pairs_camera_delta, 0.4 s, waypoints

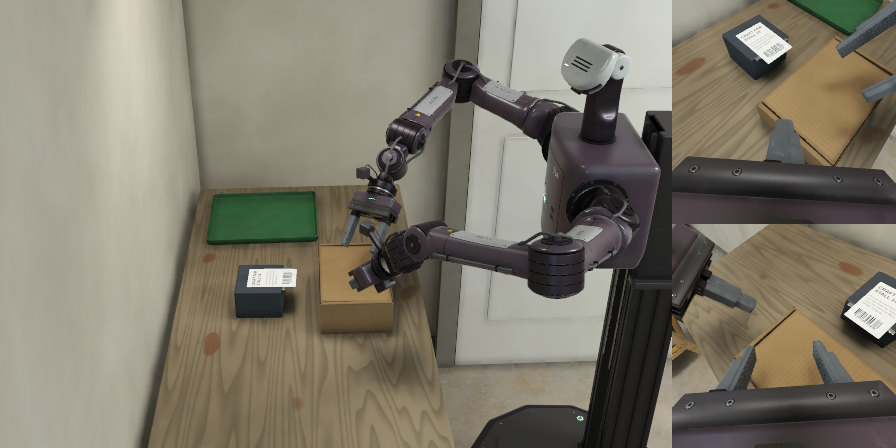R 56 48 2006, -36 91 -21, -80 -19 57, 68. L 44 129 1915, -46 34 82, 76 -34 56, 0. Base. Camera 1241, -1 -86 -51

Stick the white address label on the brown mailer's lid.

R: position x=-34 y=-4 z=+1 rotation rx=-12.4 ry=+24.3 rz=+5.4 | L: position x=+0 y=+0 z=+0 grip=+1 | base forward=+0 left=+0 turn_left=+0.0
